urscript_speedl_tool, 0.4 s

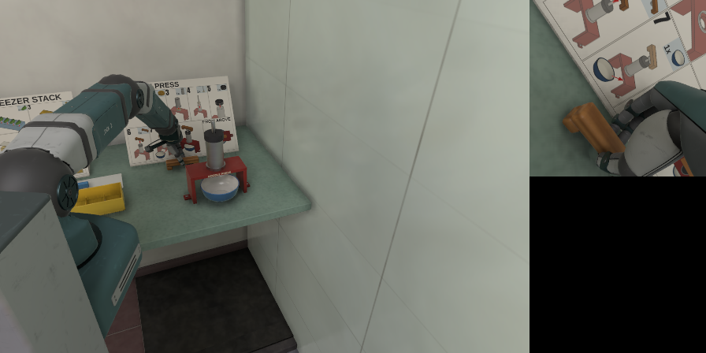R -299 675 1155, 27 96 10, -35 0 94, 20, tips 15 29 124, 22 63 125, 4 64 125. Base. Camera 1525, 1 54 84, 100 -2 0

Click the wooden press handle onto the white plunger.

speedl(in_tool([-0.010, -0.001, -0.022, 0.00, 0.00, 0.00]), a=5)
rq_move(244)
set_thumb([0.000, 0.000, 0.000])
set_index([0.000, -0.004, -0.001])
set_middle([0.000, 0.000, 0.000])
set_base([0.000, 0.000, 0.000])
